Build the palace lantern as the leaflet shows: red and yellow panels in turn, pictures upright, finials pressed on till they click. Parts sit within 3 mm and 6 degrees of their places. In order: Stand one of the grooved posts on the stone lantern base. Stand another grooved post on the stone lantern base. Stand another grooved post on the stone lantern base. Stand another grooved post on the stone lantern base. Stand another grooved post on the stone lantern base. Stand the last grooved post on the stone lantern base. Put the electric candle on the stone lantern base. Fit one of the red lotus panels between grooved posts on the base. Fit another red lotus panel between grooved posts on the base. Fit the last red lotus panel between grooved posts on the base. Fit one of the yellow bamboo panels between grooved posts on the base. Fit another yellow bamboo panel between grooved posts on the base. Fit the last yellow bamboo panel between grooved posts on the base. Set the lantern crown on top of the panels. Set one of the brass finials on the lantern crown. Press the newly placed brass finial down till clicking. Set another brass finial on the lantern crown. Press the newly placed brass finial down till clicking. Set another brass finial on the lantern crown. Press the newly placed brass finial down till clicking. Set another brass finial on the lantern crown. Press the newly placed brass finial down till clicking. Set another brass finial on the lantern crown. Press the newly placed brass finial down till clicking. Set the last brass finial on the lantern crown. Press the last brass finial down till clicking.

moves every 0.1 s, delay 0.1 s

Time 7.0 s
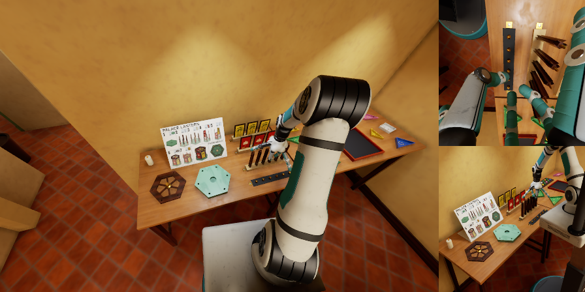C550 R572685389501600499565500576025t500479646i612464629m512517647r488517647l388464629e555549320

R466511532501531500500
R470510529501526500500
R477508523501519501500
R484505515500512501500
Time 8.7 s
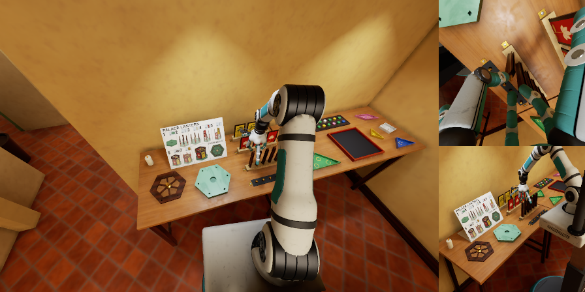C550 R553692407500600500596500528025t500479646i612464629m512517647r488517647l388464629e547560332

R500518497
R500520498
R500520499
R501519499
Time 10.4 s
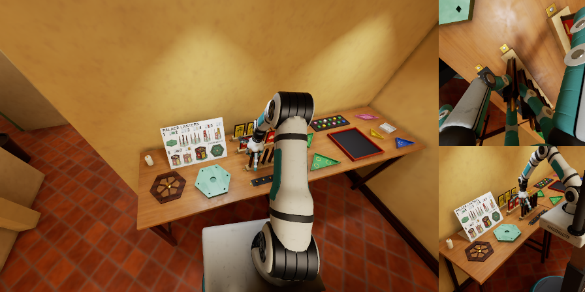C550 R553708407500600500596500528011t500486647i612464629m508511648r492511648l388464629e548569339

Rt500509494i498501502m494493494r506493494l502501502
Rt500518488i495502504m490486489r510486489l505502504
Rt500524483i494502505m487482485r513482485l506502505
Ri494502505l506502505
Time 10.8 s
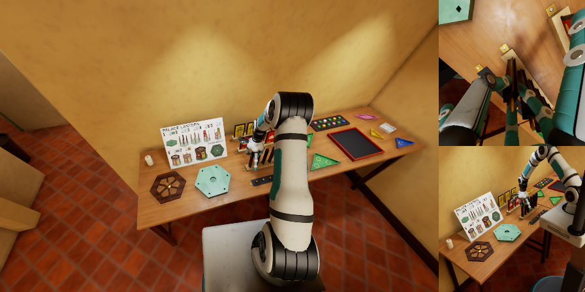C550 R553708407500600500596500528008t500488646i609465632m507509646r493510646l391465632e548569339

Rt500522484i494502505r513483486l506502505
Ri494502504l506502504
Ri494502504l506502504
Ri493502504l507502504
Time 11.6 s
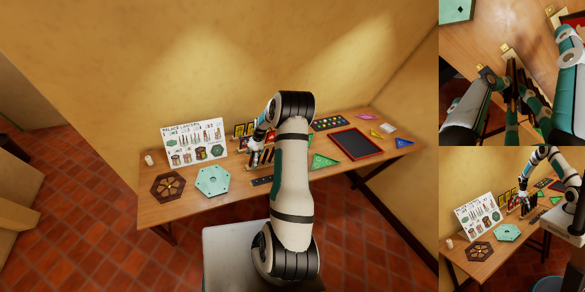C550 R553705407500600500596500528007t500488646i595469642m507509646r493510646l405469642e548568338

R495464497500496500500t500521485i496501503l504501503
R485467493500489500500i496501502l504501502
R474476489500480500500
R465487486499472500500
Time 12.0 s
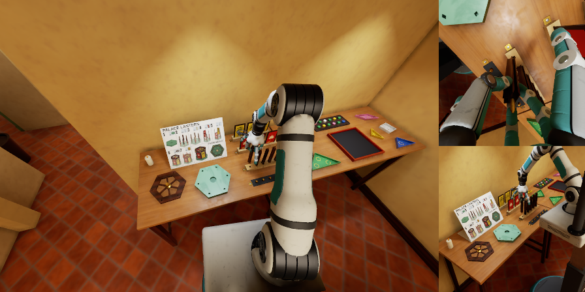C550 R548691405500600501592500539007t500488646i590471645m507509646r493510646l410471645e546559332

R462495484499467500500
R464498485500465500500
R467499486500464501500
R468498487499464501500
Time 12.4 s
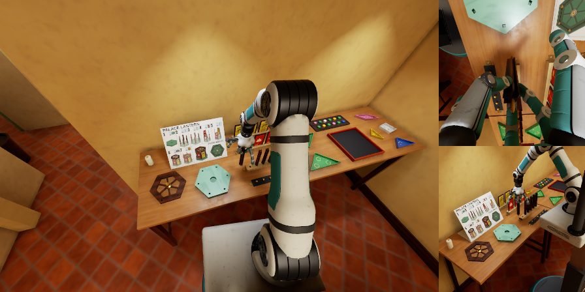C550 R533689399501600500562499578007t500488646i589471645m507509646r493510646l411471645e539554327

R469498487500465500500
R470499487500465500500
R472498487500464501500
R472498488500464501500
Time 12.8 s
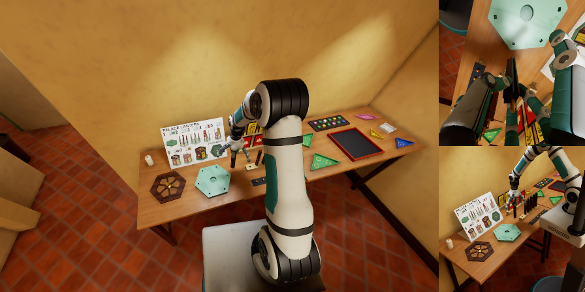C550 R519689393501600500513500599007t500488646i589471645m507509646r493510646l411471645e532553325

R473498488499465500500
R473499488499465500500
R472498489500465501500
R472498488500465501500
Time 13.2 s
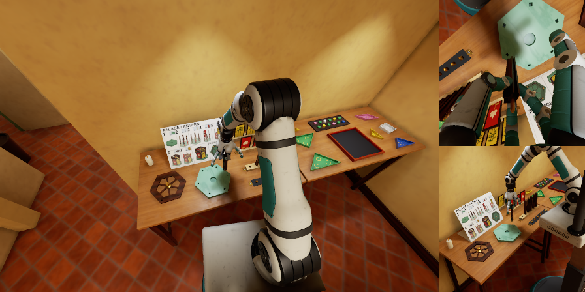C550 R506689389500600499460501592007t500488646i589471645m507509646r493510646l411471645e527552322

R472498487500465500500
R472498487500464500500
R471498488500464501500
R471498488500465501500
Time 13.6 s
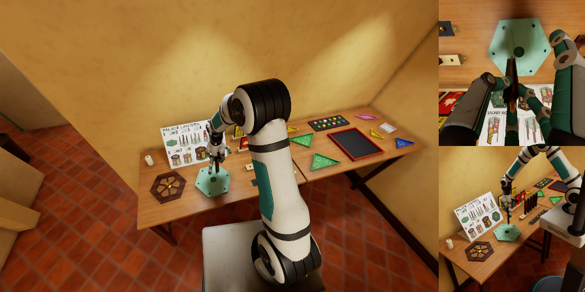C550 R493688384501600500418501558007t500488646i589471645m507509646r493510646l411471645e521551320

R469498487500465500500
R467498486500464500500
R465499485500465501500
R463501484500466501500
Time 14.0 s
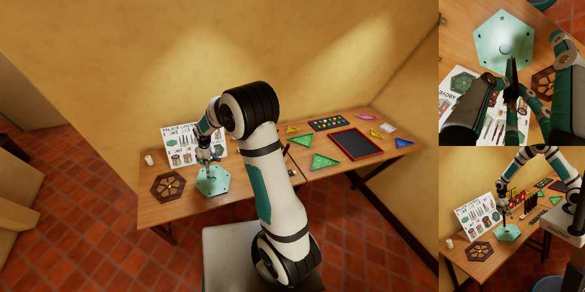C550 R479688378501600500400501507007t500488646i589471645m507509646r493510646l411471645e515551317

R467508485500471500500
R475518489500480500500
R486523494500490501500
R496522497500496501500
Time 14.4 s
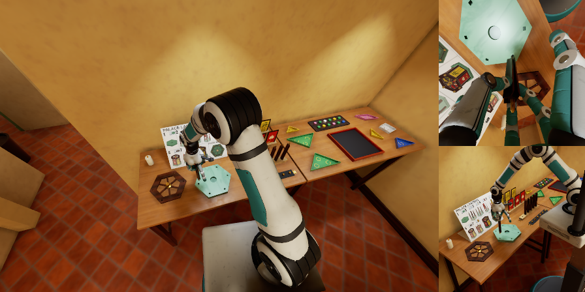C550 R466694373501600500405501470007t500488646i589471645m507509646r493510646l411471645e507555317

R501514499
R501505499
hold
hold
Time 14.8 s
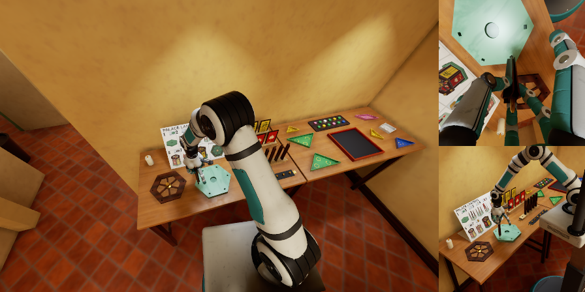C550 R465699372500600500405500468007t500488646i589471645m507509646r493510646l411471645e504558319

hold
hold
hold
R502498499
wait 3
R502500500
R502502500
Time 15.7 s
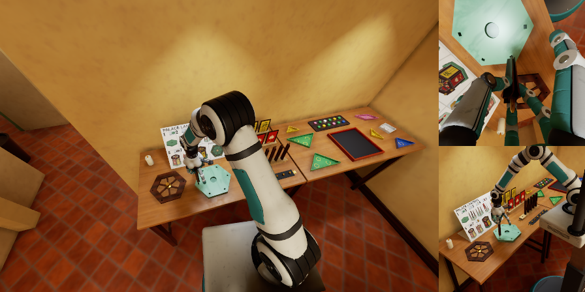C550 R465699372500600500405500468007t500488645i589471645m507509646r493510646l411471645e504558319

R501504499
R501505499
R501505499
R502504499
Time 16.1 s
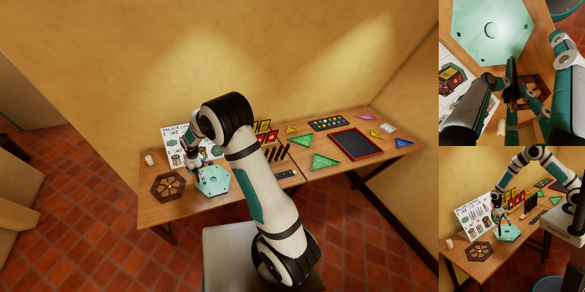C550 R465701373500600500405500468007t500488646i589471645m507509646r493510646l411471645e504559320

R501504499
R501504499
R501505499
R501505499
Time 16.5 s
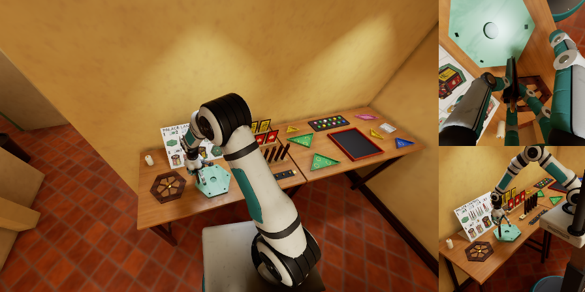C550 R465703373500600500405500468007t500488645i589471645m507509646r493510646l411471645e503561321

R501504499
R501504499
R502505499
R502505499
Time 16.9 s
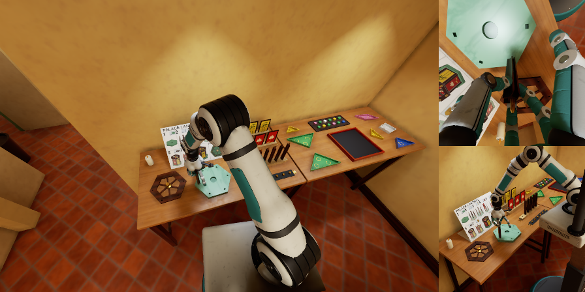C550 R465706373500600500405500468007t500488645i589471645m507509646r493510646l411471645e502562322

R501504499
R501503499
hold
R501499499
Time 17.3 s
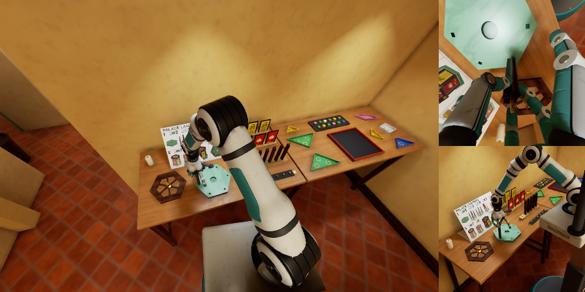C550 R465708373500600500405500468007t500489645i589471645m507509646r493510646l411471645e502563323

hold
R501499499
hold
hold
hold
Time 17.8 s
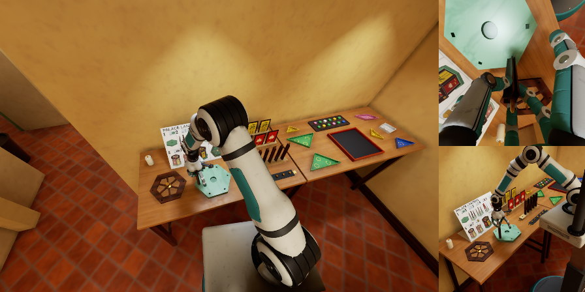C550 R465707373500600500405500468007t500488645i589471645m507509646r493510646l411471645e502563322

Rt500512493m493490493r507490494
R501498499t500501499m499499499r501499499
Rt500499500m500501500r500501500
Rr500501500
Rt500500499m500500499r500500499
Rt500500499m501500499r499501499
Rt500496499m503503499r497503499
Rt500493500i511496494m505507500r495506500l489496494
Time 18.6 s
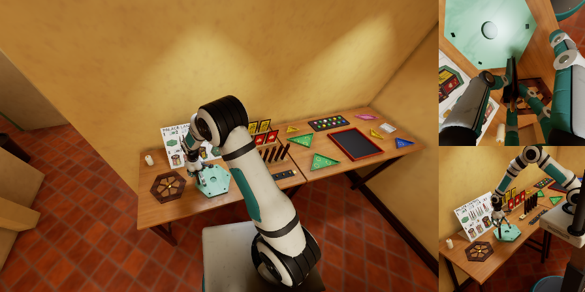C550 R465707373500600500405500468012t500486646i589471645m508511646r492511646l411471645e502563322

Rt500493501i513496492m504506501r496505501l487496492
R502495499t500497501i516495490r498503501l484495490
R502487499i514496490l486496490
R501475499i511497492l489497492
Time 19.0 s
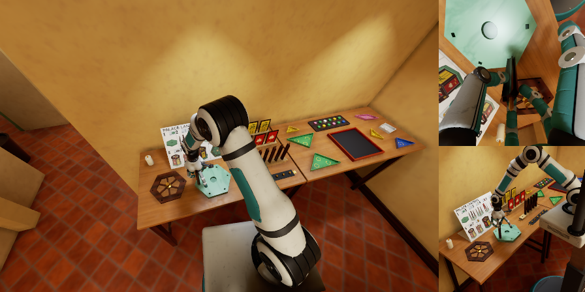C550 R466707373500600500405500468026t500479646i601467638m512517646r488516646l399467638e502563322

R501461499i506498495l494498495
R504454501500502500500i503499497l497499497
R510455503500505500500
R520465506500512500500l499499499
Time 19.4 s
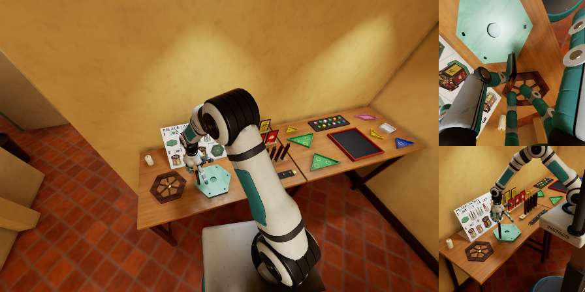C550 R466692373500600500405500469026t500479646i611464630m513517647r488517647l389464630e507554316

R533479511499521500500i501499499
R542491515499529499500
R544497516500534499500
R542499514500536500500
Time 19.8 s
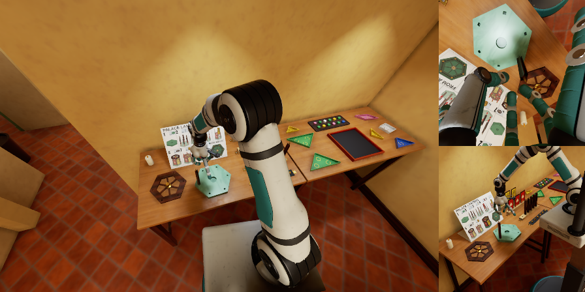C550 R478682378500600500400500499026t500479646i613463629m513517647r488517647l387463629e515549314

R540499513500536500500
R538499513500536500500
R537499512500536500500
R536499512500536499500
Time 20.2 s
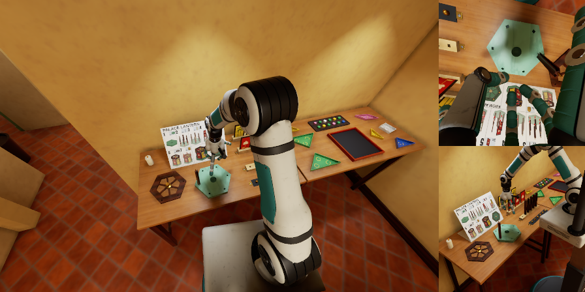C550 R495682384500600499414500551026t500479646i613463629m513517647r488517647l387463629e523548316

R535499512500536499500
R534499512500536500500
R534499511501536500500
R534499511501535499500
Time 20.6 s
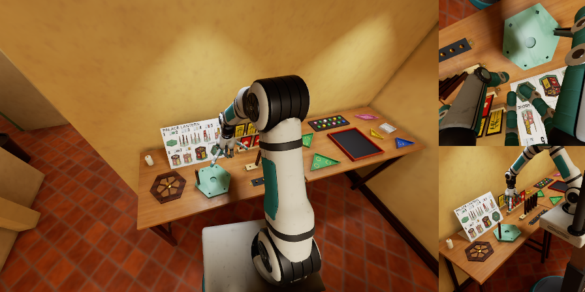C550 R510682390500600499454501589026t500479646i613463629m513517647r488517647l387463629e529548319

R534499511500535499500
R535499512500536500500
R535499512500536500500
R536498512500536500500
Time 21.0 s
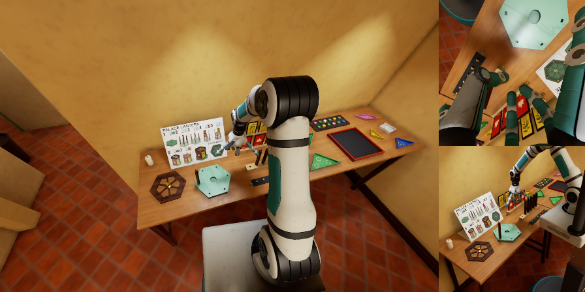C550 R525682395500600499506501600026t500479646i613463629m513517647r488517647l387463629e535550321

R536499512500536500500
R538499512501536500500
R539499513501536499500
R542499514500536499500
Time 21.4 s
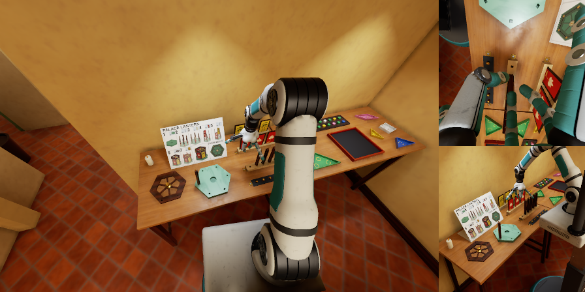C550 R540682401499600500558501582026t500479646i613463629m513517647r488517647l387463629e542552324

R545499515500536500500
R543504515500532500500
R536515512500524500500
R524529508500515499500
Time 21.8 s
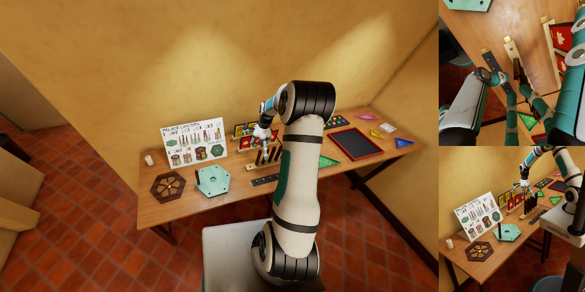C550 R559682408499600500591501541026t500479646i613463629m513517647r488517647l387463629e550556329

R512540503501507499500
R503543500
R500536499
R499527499
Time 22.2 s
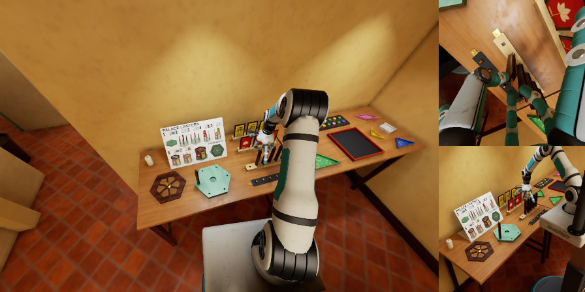C550 R565698411500600499596500528026t500479646i613463629m513517647r488517647l388463629e553566336

R500519498
R500512499
R500505499
hold
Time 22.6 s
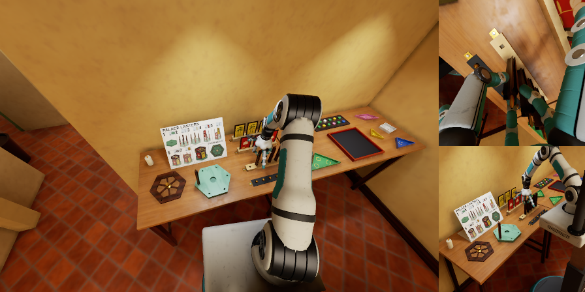C550 R565708410500600500596500528026t500479646i613463629m513517647r488517647l388463629e554572340

hold
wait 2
R499499499
hold
hold
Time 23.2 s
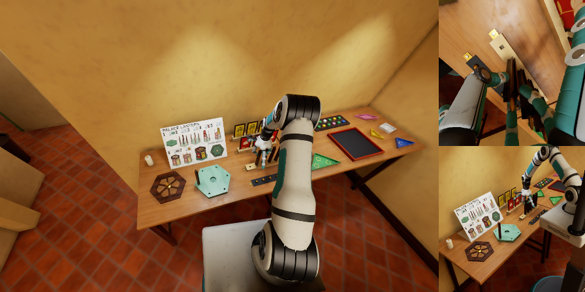C550 R565708410500600500596500528026t500479646i613463629m513517647r488517647l388463629e554572340

hold
Rt500503500m498497500r502498500
Rt500504500m497496500r503496500
Rt500504500m497496500r503496500
Rt500504500m497496500r503496500
Rt500504500m497496500r503496500
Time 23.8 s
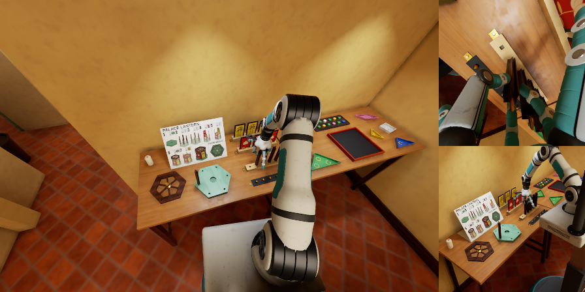C550 R565708410500600500596500528019t500483646i613463629m510514647r490514647l388463629e554572340

Rt500504500m497495500r503496500
Rt500505500m496495499r504495499
Rt500501500m499498499r501499499
Rt500508495i498501502m495493495r505493495l502501502
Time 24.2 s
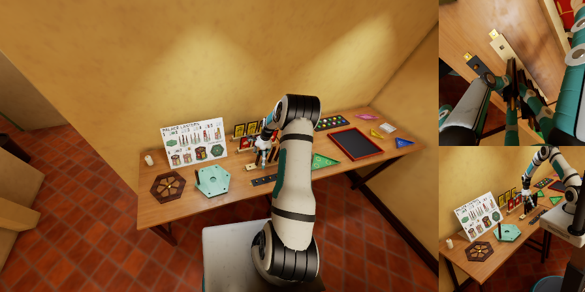C550 R565708411500600500596500528011t500486647i613463629m508510648r492511648l388463629e554572340

Rt500517488i495502504m490487489r510487489l506502505
Rt500524483i494502505m486482485r513482485
Rt500522484i494502505m487483486l506502505
Ri494502505l506502505
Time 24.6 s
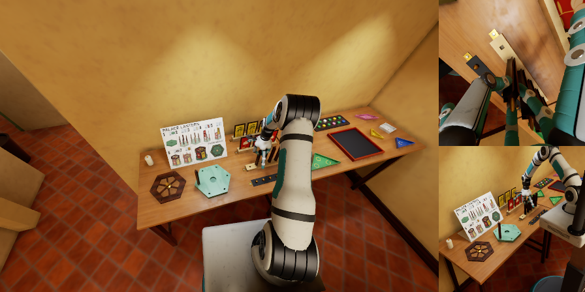C550 R565708410500600500596500528008t500488646i609465632m507509646r493509646l392465633e554572340

Ri494502505l506502505
Ri494502504l506502504
Ri494502504l506502504
Ri494502504l506502504
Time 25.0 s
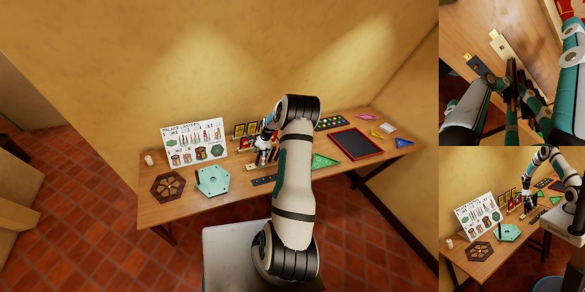C550 R565708410500600500596500528007t500488645i602467638m507509646r493509646l399467638e554572340

R500496499t500521485i493502504l507502504
R500490499i493502504l506502503
R500480499i493502504
R500469498l504502502
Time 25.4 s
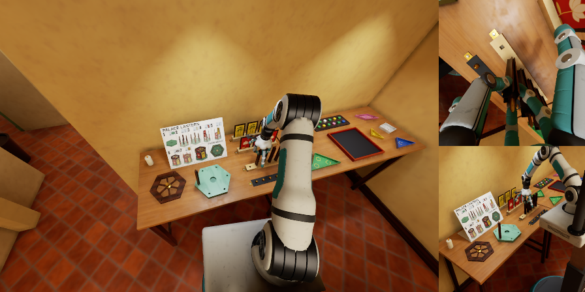C550 R565706410500600500596500528007t500488645i594469642m507509646r493509646l406469643e554571339

R496464495500496500500
R487466490500487500500
R479474485499477500500
R474486482499470500500
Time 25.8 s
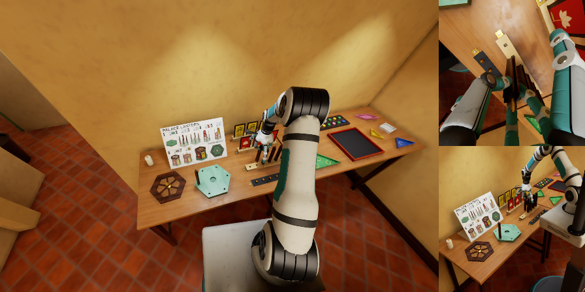C550 R562693409500600501593500537007t500488645i590471645m507509646r493509646l410471645e551561333

R472494481500466500500
R473497482500464501500
R475496482499464501500
R477497483499464500500
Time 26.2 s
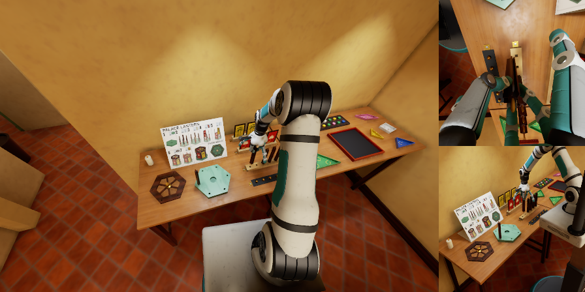C550 R551689401500600500564500577007t500488645i590471645m507509646r493509646l410471645e546555328

R478497484500464500500
R479497484500465500500
R479496485500465500500
R479497485500464501500
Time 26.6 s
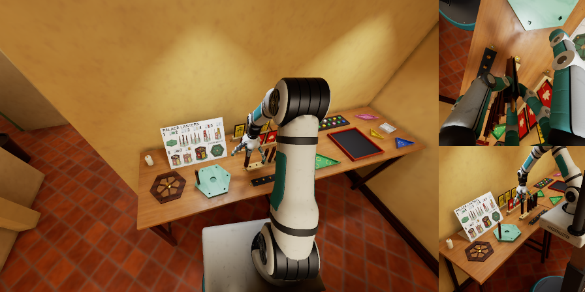C550 R541688394500600500515500599007t500488645i590471645m507509646r493509646l410471645e541551324

R480497485499464501500
R481497486499465500500
R481497486500465500500
R481497486500464501500
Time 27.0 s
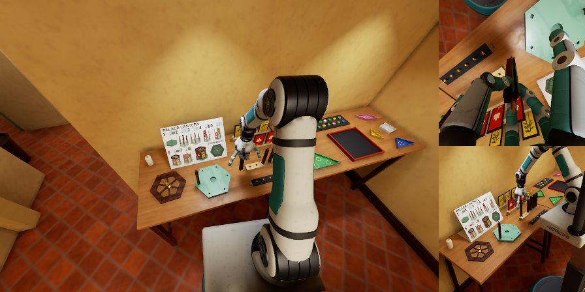C550 R531687388500600499462501593007t500488645i590471645m507509646r493509646l410471645e537548320

R481497486500464501500
R481497486500465500500
R481498485500464500500
R481497486500464500500
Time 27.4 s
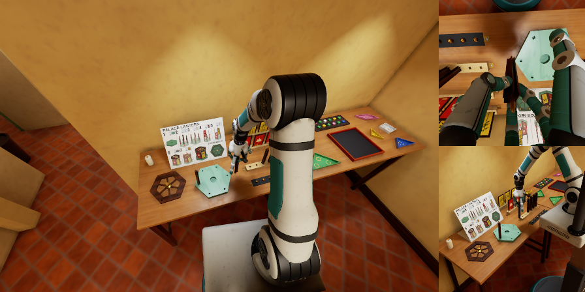C550 R523686382500600500420500560007t500488645i590471645m507509646r493509646l410471645e534546317

R481497486500465501500
R480497485500465501500
R480497485500464500500
R480497486500464500500
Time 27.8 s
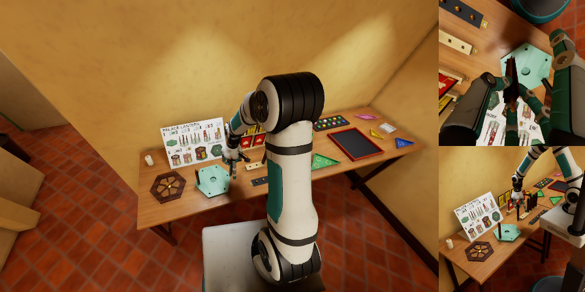C550 R514685376500600500400500510007t500488645i590471645m507509646r493509646l410471645e530544313

R480497485500464500500
R480497485500464501500
R479497484500464501500
R477496483500465500500
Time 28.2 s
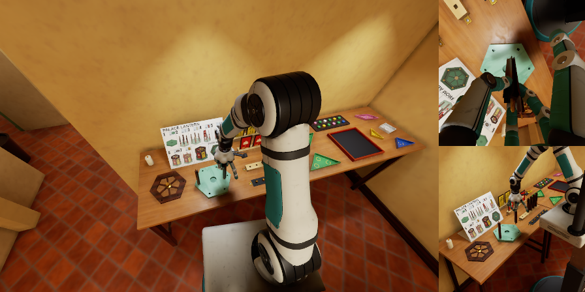C550 R505684370500600500410500456007t500488645i590471645m507509646r493509646l410471645e527543309

R476496482500465500500
R475497481500464500500
R474501481500466501500
R474508481500469501500
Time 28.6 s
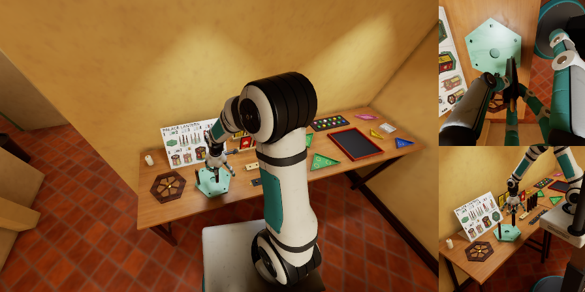C550 R494683363501600500446501416007t500488645i590471645m507509646r493509646l410471645e523541305

R479518485500476500500
R488528491499487500500
R496530496500495501500
R501525499500499501500
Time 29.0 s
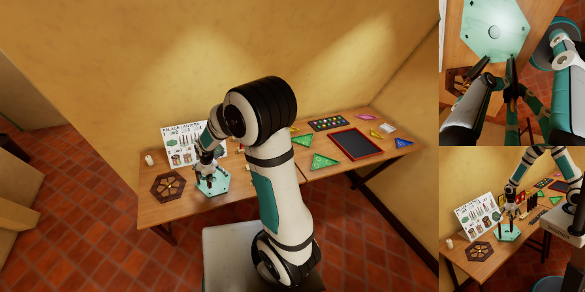C550 R484691357501600500479500402007t500488645i590471645m507509646r493509646l410471645e516545308

R502516499
hold
R501500498
hold
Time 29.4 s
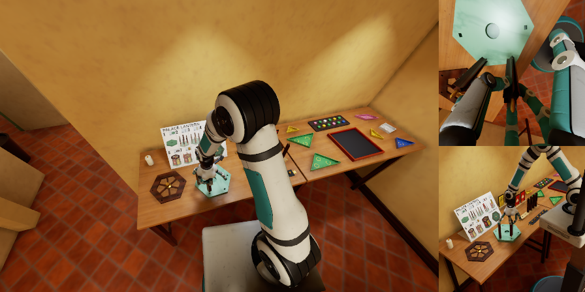C550 R484699356500600500480500402007t500488645i590471645m507509646r493509646l410471645e513549312

hold
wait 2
R502499500
hold
hold
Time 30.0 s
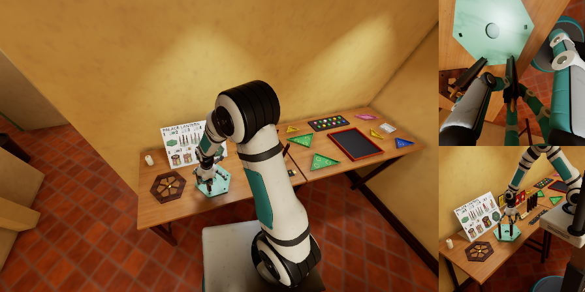C550 R484699357500600500480500402007t500488645i590471645m507509646r493509646l410471645e513549312

hold
R501500498
R501503498
R501504497
R501504497
